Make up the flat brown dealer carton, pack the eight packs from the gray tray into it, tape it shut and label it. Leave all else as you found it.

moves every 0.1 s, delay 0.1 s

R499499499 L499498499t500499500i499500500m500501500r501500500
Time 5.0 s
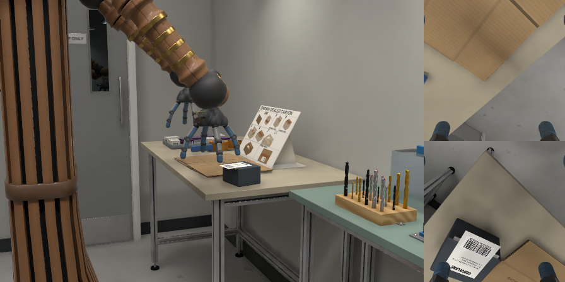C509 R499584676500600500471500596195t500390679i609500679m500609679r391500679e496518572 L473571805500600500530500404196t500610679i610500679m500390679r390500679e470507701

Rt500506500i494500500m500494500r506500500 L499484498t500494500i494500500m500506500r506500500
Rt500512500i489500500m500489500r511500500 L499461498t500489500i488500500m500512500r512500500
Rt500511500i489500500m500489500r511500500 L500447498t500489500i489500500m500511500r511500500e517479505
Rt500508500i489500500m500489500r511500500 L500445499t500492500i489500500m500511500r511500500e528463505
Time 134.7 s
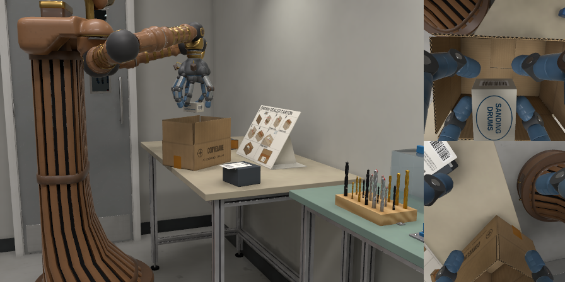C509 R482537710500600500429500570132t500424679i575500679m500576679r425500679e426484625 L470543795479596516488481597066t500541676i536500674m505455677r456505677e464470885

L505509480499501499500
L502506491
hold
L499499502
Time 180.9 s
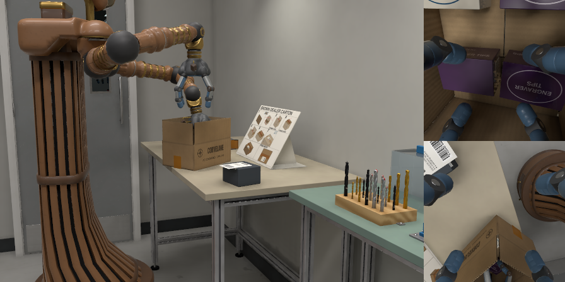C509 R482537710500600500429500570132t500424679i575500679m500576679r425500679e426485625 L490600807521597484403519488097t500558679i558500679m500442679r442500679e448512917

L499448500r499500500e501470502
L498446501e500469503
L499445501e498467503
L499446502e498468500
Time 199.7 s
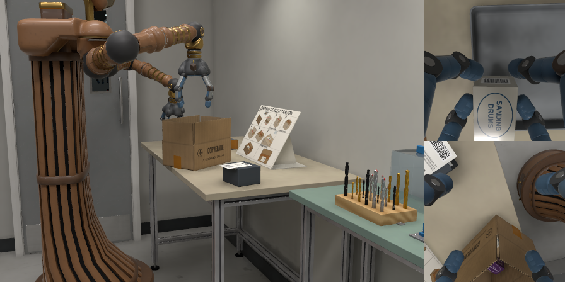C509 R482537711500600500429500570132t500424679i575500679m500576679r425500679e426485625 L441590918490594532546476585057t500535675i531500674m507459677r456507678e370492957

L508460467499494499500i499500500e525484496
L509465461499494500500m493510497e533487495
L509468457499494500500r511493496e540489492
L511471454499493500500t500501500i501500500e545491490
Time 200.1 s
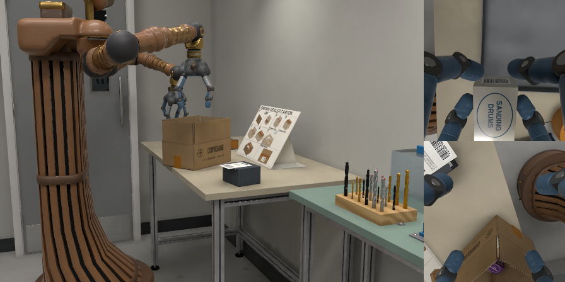C509 R482537711500600500429500570132t500424679i575500679m500576679r425500679e426485625 L444574903489595530539476589056t500535675i530500674m507459677r456507678e380484956

L511473453498493500500m493509497r510493497e546491487
L511474452498494500500e548490483
L511474452499494500500m493510497r511493497
L511474452499493500500t500499500i499500500
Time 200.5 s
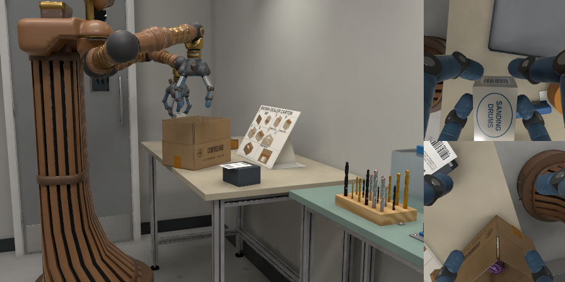C509 R482537711500600500429500570132t500424679i575500679m500576679r425500679e426485625 L449562883487595528530477593057t500536675i531500674m507459677r456507677e399479950

L511474452498493500500
L511475451498493500500e544488474
L511475452498493499500e542485470
L511477451498494500500t500501500e541486468
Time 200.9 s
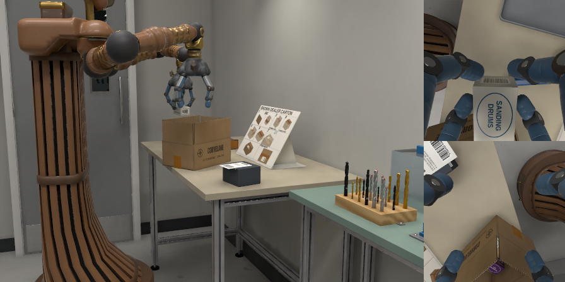C509 R482537710500600500429500570132t500424679i575500679m500576679r425500679e426485625 L454551861485596525519478596056t500535675i530500674m507459677r456507678e419473939

L512481450498494500500i501500501m493509497r510493497e541489465
L512486449499493500500i502500501e540491463
L512490449499493499500i501500500e538494461
L512493448498494499500t500499500i499500500m493510497r511493497e536497460
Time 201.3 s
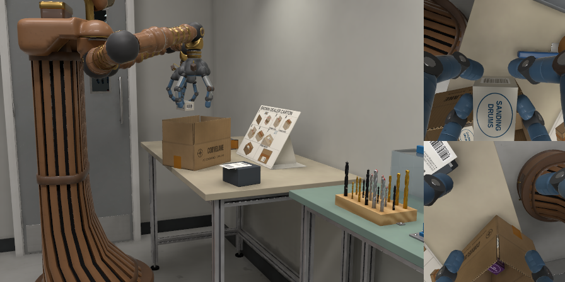C509 R482537710500600500429500570132t500424679i575500679m500576679r425500679e426485625 L460543839483596522510479597057t500536675i531500675m507459677r456507678e437467924

L512496448498494500500i499500499r511493496e534499459
L512498448498493500500e532501457
L511499448498493499500e529502457
L511500448498494499500t500501500i501500500r510493497e527503456
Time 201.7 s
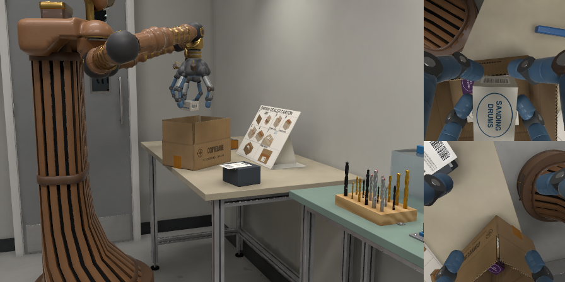C509 R482537710500600500429500570132t500424679i575500679m500576679r425500679e426485625 L465542815481596519500480598056t500535675i530500674m508459677r457507677e452465905

L511503450499495499500i501500501e525507456
L510510455499496499500m492509497e521509459
L508518462498497499500i499500500m492510497r511493497e517512465
L506529472t500499500
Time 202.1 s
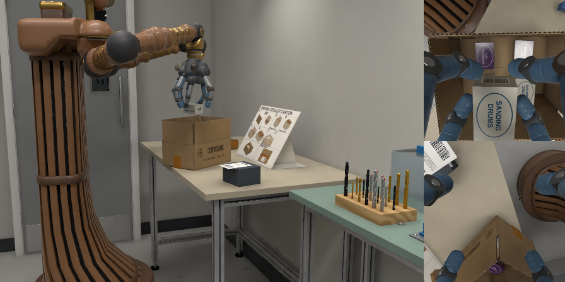C509 R482537710500600500429500570132t500424679i575500679m500576679r425500679e426485625 L470545793479596518493481598057t500536675i531500674m507459677r457507677e463467885

L504538481499499499500m493511496r511493496
L502547490e510528487
L501552496m493510497e508530492
L499553499t500501500i501500500r510493497e506530496
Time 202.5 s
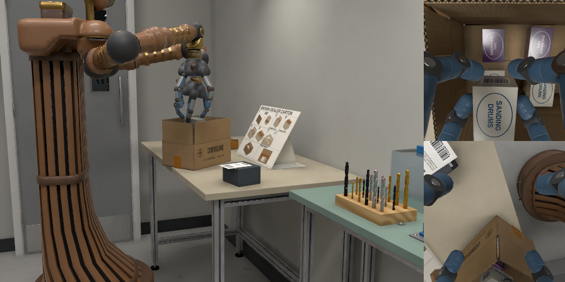C509 R482537710500600500429500570132t500424679i575500679m500576679r425500679e426485625 L472563785479596517491481598056t500535675i530500674m508459677r457507677e468476875

L499551501m492509497r509493497e505529496
L499546502i502500500m492508497e503527499
L498540502t500501500m493508497r509496497e502524499
L498533502t500508502i509500502m493501499r502496499e502522497
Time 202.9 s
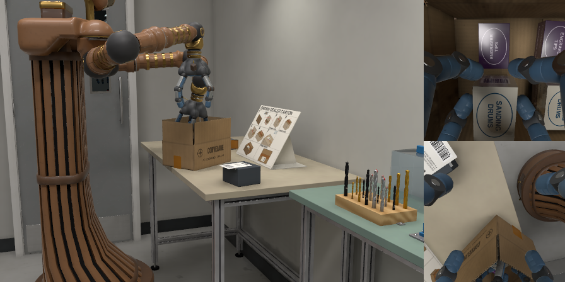C509 R482538710500600500429500570132t500424679i575500679m500576679r425500679e426485625 L473585785479596517491481598058t500536675i532500674m507459677r456507677e471489873

L499524501t500520503i523500504m493487501r488496501e501516497
L498514501t500527503i531500505m496477502r479496502e501510497
Li525500502m496478501r480496501
Lm498486500r488496500
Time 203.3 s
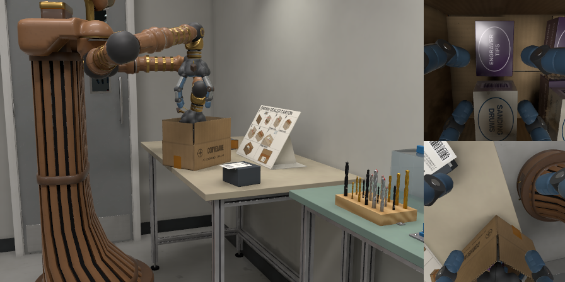C509 R482537710500600500429500570132t500424679i575500679m500576679r425500679e426485625 L472594785479596517491481598098t500560679i557500679m502442679r442503679e471496872

Lt500503500i505500500m498495500
hold
L498500502t500501500
L497500503
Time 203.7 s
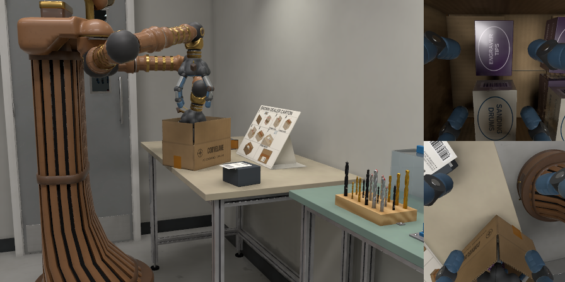C509 R482537710500600500429500570132t500424679i575500679m500576679r425500679e426484625 L472594785480597516491482598112t500565679i565500679m500434679r434500679e471496872

L497499502
L497499502r501500500
L497499502
hold
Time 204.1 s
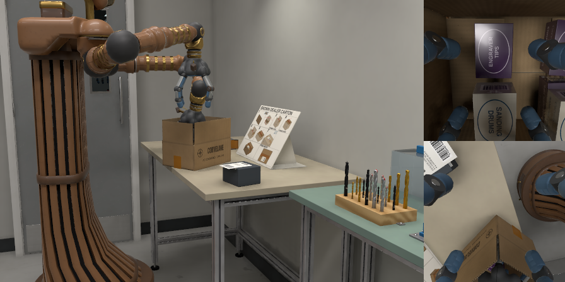C509 R482537710500600500429500570132t500424679i575500679m500576679r425500679e426484625 L472594786480597516491482598112t500566679i565500679m500434679r434500679e471496873

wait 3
L498499502
hold
hold
L499500501
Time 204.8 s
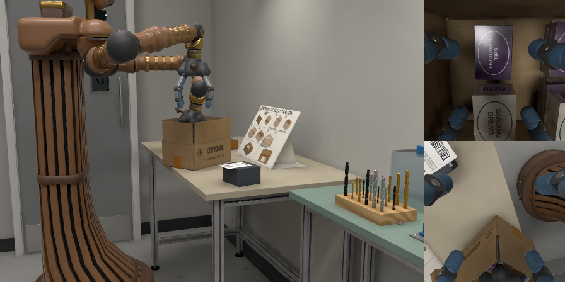C509 R482537710500600500429500570132t500424679i575500679m500576679r425500679e426484625 L471594786480597516491482598112t500566679i565500679m500434679r434500679e471496874

hold
hold
L499480500t500503500i503500500m500498500r497500500
L499460500e499479501
L500451500e498472501
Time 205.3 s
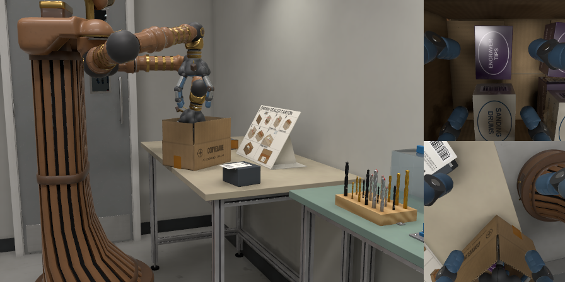C509 R482537710500600500429500570132t500424679i575500679m500576679r425500679e426484625 L471591786480597516491482598113t500566679i566500679m500433679r434500679e471494874

L500449500e497472501
L500446501m500499500e496472501
L501446504e494470505
L501451510501498500500e493474507
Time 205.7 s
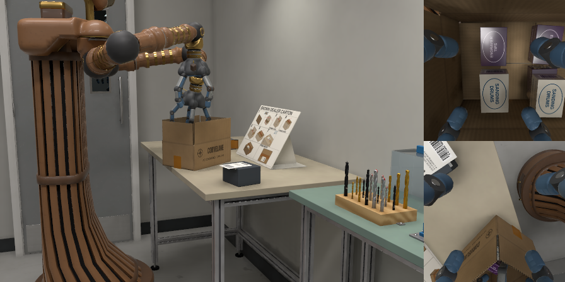C509 R482537710500600500429500570132t500424679i575500679m500576679r425500679e426485625 L472569786480597516491482598117t500568679i568500679m500432679r432500679e469481876

L501457518501496500500t500497500i497500500m500503500r503500500e491477512
L502466529502495500500t500495500i495500500m500505500r505500500e488480521
L502475538502494499500t500495500e485483527
L502486546503493499500t500495500i495500500m500505500r505500500e482488534
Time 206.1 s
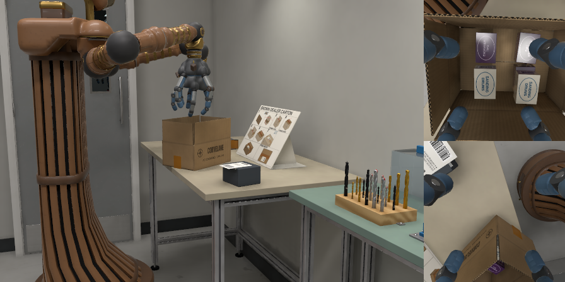C509 R482537710500600500429500570132t500424679i575500679m500576679r425500679e426485625 L473550793481597516486481597112t500566679i566500679m500434679r434500679e464469883

L503493552503492498500t500495500i495500500m500505500r505500500e479491538
L503498555504492498500t500499500i499500500m500501500r501500500e478495538
L502500556504492498500t500496499i494500499m500506499r505500499e476495537
L503501555503491498500t500498500i498500500m500502500r502500500e474495536
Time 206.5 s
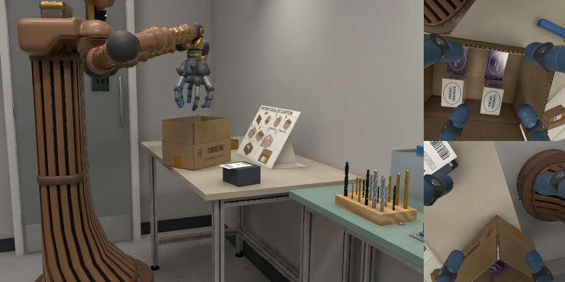C509 R482537710500600500429500570132t500424679i575500679m500576679r425500679e426485625 L475546815482597518474477594102t500560679i561500679m500439679r439500679e454465901

L503500555503491498500t500497500i496500500m500504500r504500500e473496534
L503500556504492498500t500500501i500500501m500500501r500500501e472497532
L503501556504492498500t500501500i501500500e472497529
L503502555504492498500t500501500i501500500e472497527
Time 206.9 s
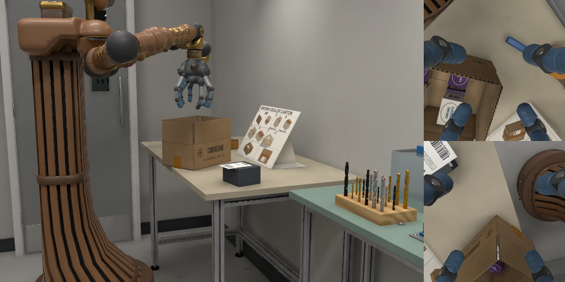C509 R482537710500600500429500570132t500424679i575500679m500576679r425500679e426485625 L477546840482596520461475589096t500558679i558500679m500442679r442500679e441462917

L502502555504492498500e472498525
L503504555503492497500e472500523
L503506554503491497500e472501522
L502510554504491497500e475503519
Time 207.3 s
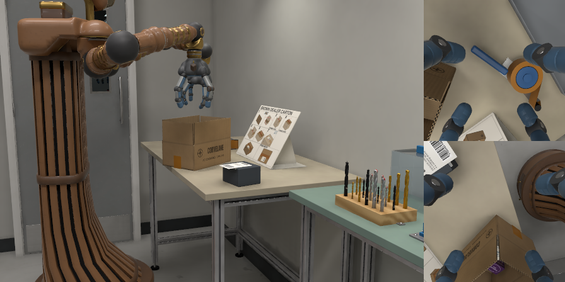C509 R482537710500600500429500570132t500424679i575500679m500576679r425500679e426485625 L479548864483596522450472582098t500559679i559500679m500441679r441500679e427461930

L502513553504492497500e477504517
L503514552503492497500e479506515
L503516552503492497500e480508514
L503517552503492497500e481509513
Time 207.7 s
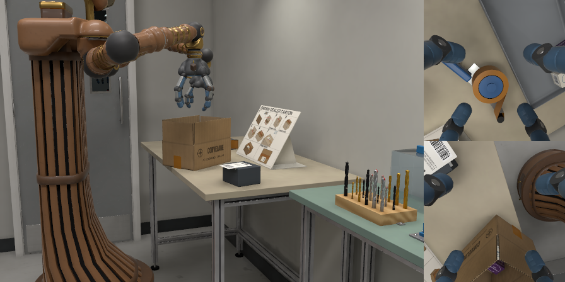C509 R482537710500600500429500570132t500424679i575500679m500576679r425500679e426485625 L481553887483596524438471573098t500559679i559500679m500441679r441500679e416463938

L503516552503492497500e483509512
L503516552504492497500e485510511
L503516552504492496500e486509509
L503517552503492496500e487510508
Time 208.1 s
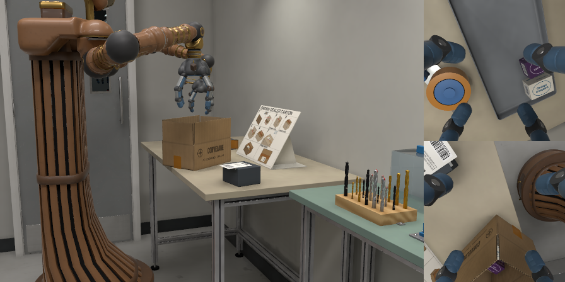C509 R482537710500600500429500570132t500424679i575500679m500576679r425500679e426485625 L482561911483595526428471563098t500559679i559500679m500441679r441500679e407467944

L503516551503492496500
L503517551504492497500
L503518551504492496500e494515506
L503521549503492496500e495514505
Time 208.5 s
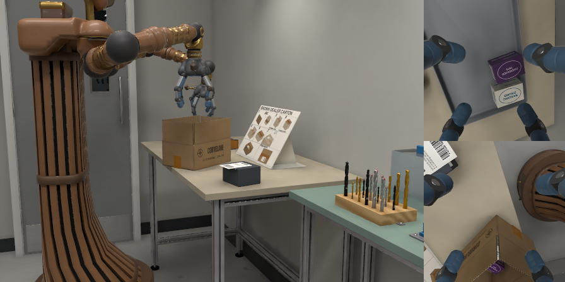C509 R482537711500600500429500570132t500424679i575500679m500576679r425500679e426485625 L484569934484595527420471552098t500559679i559500679m500441679r441500679e400472948

L503523546503492496500e499517504
L503527541503492496500e500521504
L503530537504493496500e503524503
L502532531503494497500e504524502
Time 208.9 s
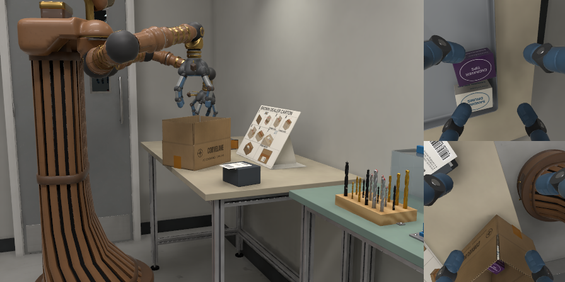C509 R482537711500600500429500570132t500424679i575500679m500576679r425500679e426485625 L486579955485595529412474541098t500559679i559500679m500441679r441500679e398479950

L502530524503494497500e504522501
L501518513e503514500
Le503504499
hold
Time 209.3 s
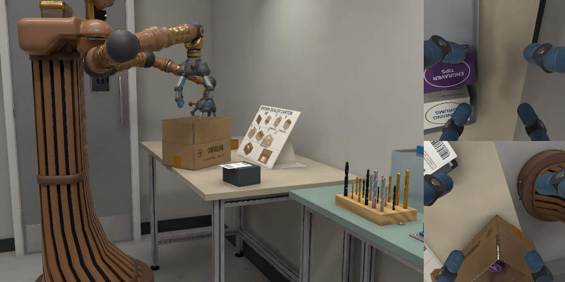C509 R482537711500600500429500570132t500424679i575500679m500576679r425500679e426485625 L487591967485594531409475532098t500559679i559500679m500441679r441500679e399488951

hold
hold
hold
L500500498
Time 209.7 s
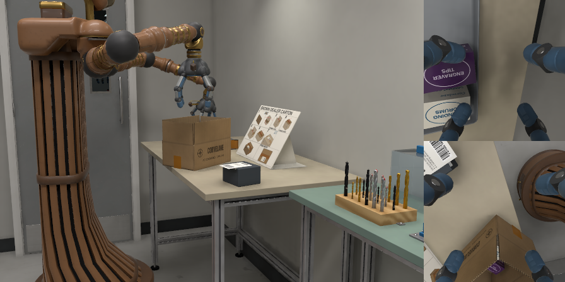C509 R482537711500600500429500570132t500424679i575500679m500576679r425500679e426485625 L487591966486594531409476533098t500559679i559500679m500441679r441500679e399487951

hold
L500499498
hold
hold
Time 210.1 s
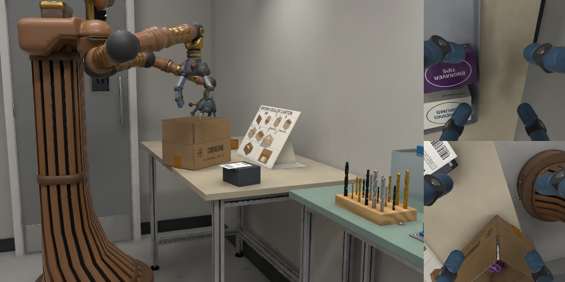C509 R482537711500600500429500570132t500424679i575500679m500576679r425500679e426485625 L487591966486594531409475533098t500559679i559500679m500441679r441500679e399488951

hold
L499514500500499499500
L500529500t500497500i497500500m500503500r503500500
L500532499t500492500i492500500m500509500r509500500e509521498
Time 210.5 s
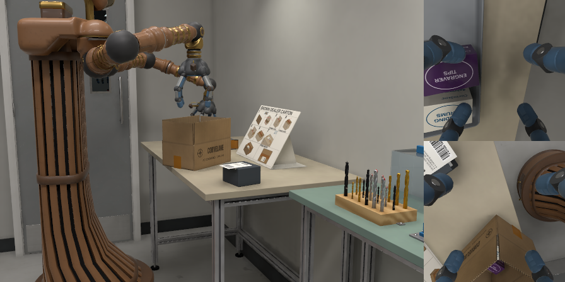C509 R482537710500600500429500570132t500424679i575500679m500576679r425500679e426485625 L487596966486594531408476532098t500559679i559500679m500441679r441500679e400489951

L501526499t500488500i488500500m500513500r512500500e509516497
L499514500t500488500i488500500m500513500r513500500e506510498
L498504499500500500500t500500499i499499499m501501499r501500499e503505499
Lt500500499i496498498m502505498r503500498
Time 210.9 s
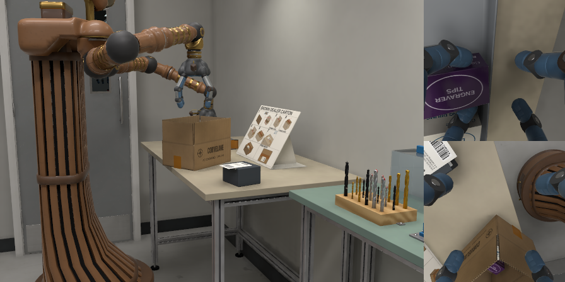C509 R482537711500600500429500570132t500424679i575500679m500576679r425500679e426485625 L488605966486594531408476532074t500545679i549502679m498452680r454500679e402496951

L499499500t500497498i490498496m502510496r507500497
Lt500492497i486499495m502514495r511500496
Lt500494498i487498496
hold
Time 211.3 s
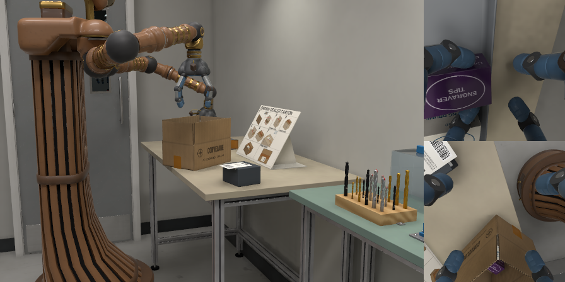C509 R482537711500600500429500570132t500424679i575500679m500576679r425500679e426485625 L488605966486594531408476532068t500542676i547504677m496455677r461500675e402496951

hold
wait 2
L499498500
L498497500
hold
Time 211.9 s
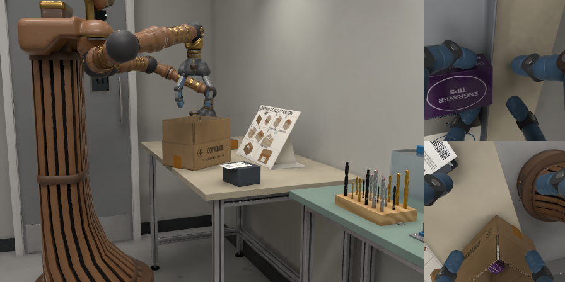C509 R482537711500600500429500570132t500424679i575500679m500576679r425500679e426485625 L488605966486594531408476532066t500541676i546505677m496455677r464500674e402496951

hold
L499499500
hold
hold
hold
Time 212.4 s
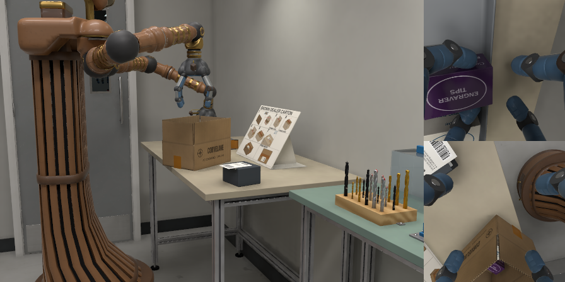C509 R482537711500600500429500570132t500424679i575500679m500576679r425500679e426485625 L487605966486594531408476532066t500541676i546505677m496455677r464500674e402496951

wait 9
L499482497500501500500
L498465493499503500500
L497458485498507501500e496473500
L496460476496512502500
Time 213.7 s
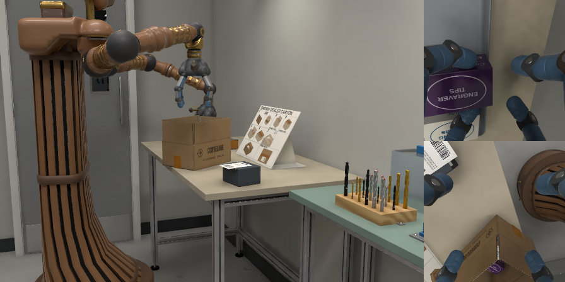C509 R482537711500600500429500570132t500424679i575500679m500576679r425500679e426485625 L487598965487594531409476534065t500540676i545505677m495456677r464500674e400492951

L497462467495516503500
L496466460494519504500
L496471455493522504500e497481498
L496474452493523503500e497483498
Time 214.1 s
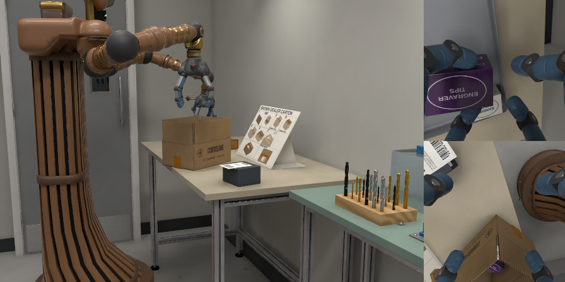C509 R482537711500600500429500570132t500424679i575500679m500576679r425500679e426485625 L486582951490596528420476555065t500540676i545505677m495456677r464500674e396481951

L495477449493523503500e499488498
L494480447493523503500e501491498
L495483447493523502500e504493497
L495484447493524502500e506495497
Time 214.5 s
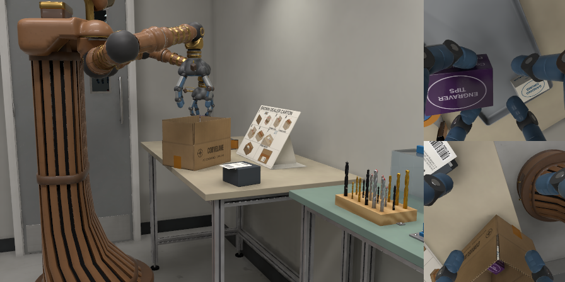C509 R482537711500600500429500570132t500424679i575500679m500576679r425500679e426485625 L484572929495598522446479581065t500540676i545505677m495456677r464500674e394474951

L495483446494524502500e508496497
L495483446494524501500e510497496
L494484446495524500500e512498495
L494484446495523500500e514499495
